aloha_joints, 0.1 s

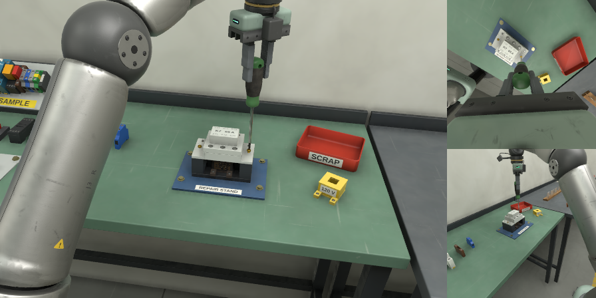R joints 15 33 -17 50 9 98 109, 578 -236 246, 0 0 -100, 67 -74 0, 31. Torso joints 416. Camera -161 -262 535, 84 9 -54, 14 -99 4
[0.268, 0.579, -0.299, 0.877, 0.166, 1.709, 1.907, 0.28, 0.416]

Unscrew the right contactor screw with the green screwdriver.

[0.221, 0.583, -0.397, 0.886, 0.218, 1.705, 2.395, 0.20, 0.416]
